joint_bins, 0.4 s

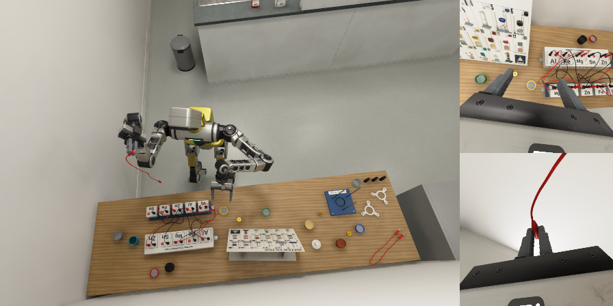R joints 110 -1 -3 93 18 -96 136, 416 -133 1560, 91 31 27, 2 62 -79, 11. L joints 95 52 -59 117 74 -102 57, 471 219 1118, 61 0 -80, -1 -100 -1, 90. Torso joints 359. Base. Camera 799 369 2467, -41 -9 -91, -10 99 -5

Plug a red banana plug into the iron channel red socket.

128 128 128 128 128 128 128 0 128 128 128 128 128 128 128 208 128 128 128 116
